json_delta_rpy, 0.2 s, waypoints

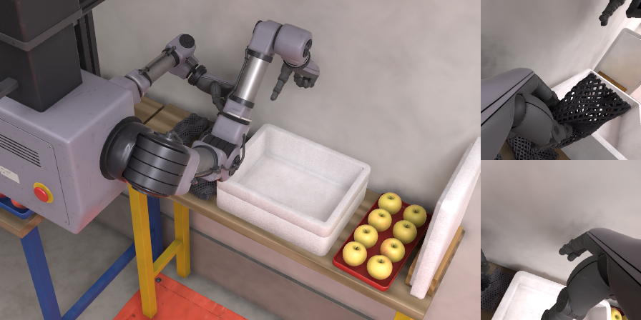R 617 -196 320, -11 22 -97, 98 -12 -14, 96, tips 15 -12 123, 26 105 124, 5 106 125, -11 40 66, -27 37 60. L 603 -36 167, -54 -66 -52, -79 61 6, 3, tips 15 -35 125, 21 -52 126, 5 -52 125, -11 -40 65, -27 -38 58. Base. Camera -650 -794 1376, 63 36 -69, 53 -85 3

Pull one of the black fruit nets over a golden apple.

{"right": {"position": {"x": 0.0, "y": 0.1, "z": 0.0}, "thumb": {"thumb_x": 0.0, "thumb_y": 0.3, "thumb_z": 0.1}, "ring": {"ring_x": 0.1, "ring_y": 0.2, "ring_z": 0.0}, "little": {"little_x": -0.3, "little_y": -0.1, "little_z": 0.7}}, "left": {"position": {"x": -1.4, "y": -31.6, "z": 10.2}, "rotation": {"roll": -3.6, "pitch": 8.2, "yaw": 4.3}, "grip": 0.00, "thumb": {"thumb_x": 0.6, "thumb_y": -3.0, "thumb_z": -1.1}, "index": {"index_x": 0.1, "index_y": 1.3, "index_z": -1.1}, "middle": {"middle_x": 0.0, "middle_y": 0.2, "middle_z": 0.1}, "ring": {"ring_x": 0.0, "ring_y": 0.0, "ring_z": 0.1}, "little": {"little_x": -0.1, "little_y": 0.2, "little_z": -0.5}}}
